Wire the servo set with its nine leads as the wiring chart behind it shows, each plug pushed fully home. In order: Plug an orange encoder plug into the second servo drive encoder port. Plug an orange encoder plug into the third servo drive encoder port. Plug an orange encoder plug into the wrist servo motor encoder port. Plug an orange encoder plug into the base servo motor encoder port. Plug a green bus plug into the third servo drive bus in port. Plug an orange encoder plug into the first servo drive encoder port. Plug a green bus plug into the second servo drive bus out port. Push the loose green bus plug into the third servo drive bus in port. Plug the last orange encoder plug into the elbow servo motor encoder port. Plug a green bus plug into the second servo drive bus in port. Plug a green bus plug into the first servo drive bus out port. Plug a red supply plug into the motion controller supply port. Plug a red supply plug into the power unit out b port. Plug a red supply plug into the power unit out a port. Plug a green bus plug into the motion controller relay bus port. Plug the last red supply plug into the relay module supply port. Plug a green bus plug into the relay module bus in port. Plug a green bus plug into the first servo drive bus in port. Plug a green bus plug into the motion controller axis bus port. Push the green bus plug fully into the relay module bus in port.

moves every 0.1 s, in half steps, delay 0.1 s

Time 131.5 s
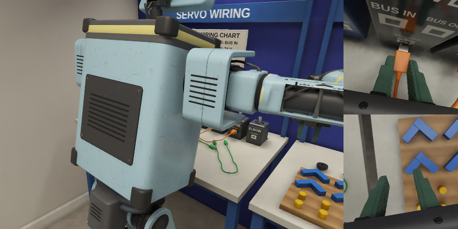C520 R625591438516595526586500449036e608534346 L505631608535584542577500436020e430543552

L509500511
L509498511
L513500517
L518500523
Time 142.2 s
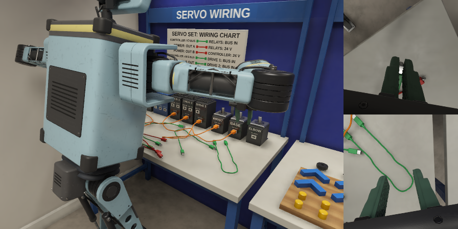C520 R578591476516595526586500448036e561534384 L371618598501600501494499600007e319536547

hold
L501498498
hold
hold
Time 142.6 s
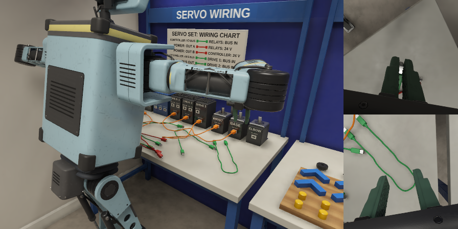C520 R577591477516595526586500448036e560534385 L370618599501600501494499600007e318536548

hold
hold
hold
hold
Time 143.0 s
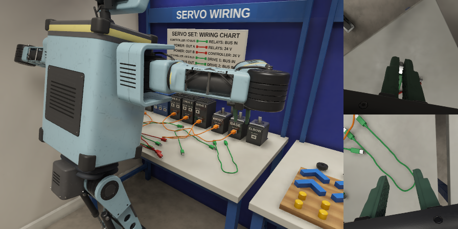C520 R577591477516595526586500448036e560534385 L370618599501600501494499600007e318536548

L527496490504512499500
L555492480509528499500
L581488470513540500500
L599486463515548499500
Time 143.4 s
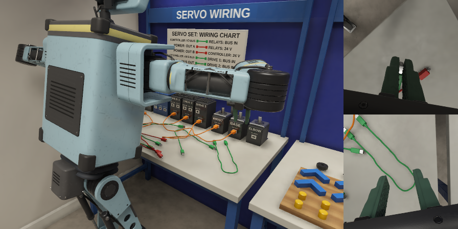C520 R577591477516595526586500448036e560534385 L378617596501600505508495600007e318535549

L608486460516552495500
L612486459517554493500
L612484459516554490500
L613484457516554489500
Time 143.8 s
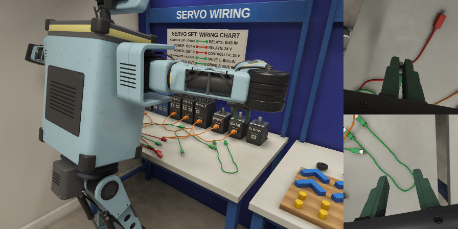C520 R577591477516595526586500448036e560534385 L402613587509598516545481587007e325535559

L616484456514554488500
L616484456513554487500
L614484455511554485500e576502558
L612484455509554484500
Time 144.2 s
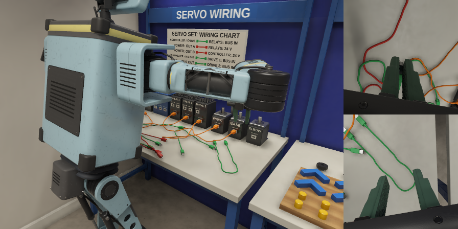C520 R577591477516595526586500448036e560534385 L428610577525595520574468559007e337538572

L614482455508554484500
L612486455506556483500
L600486464504556480500e566500530
L581488476502556480500e542494518
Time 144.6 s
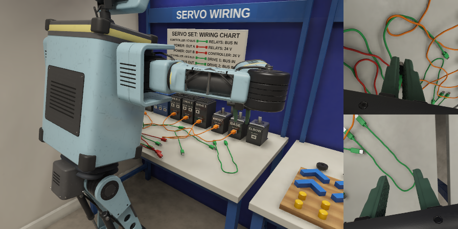C520 R577591477516595526586500448036e560534385 L453607567543589511587455522007e355538584

L549492499500552481500e509486505
L519496519499548483500e485482495
L498498531499542485500
L486502537498534487500
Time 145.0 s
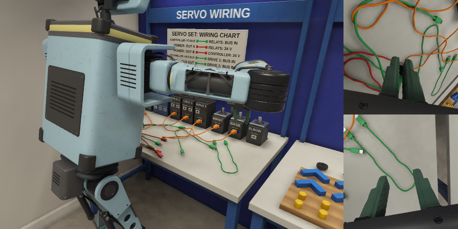C520 R577591477516595526586500448036e560534385 L462605568555583492582444488007e360535586

L478506541497530489500
L476504541497530489500
L473504544497530491500
L469506549495532490500e484524491
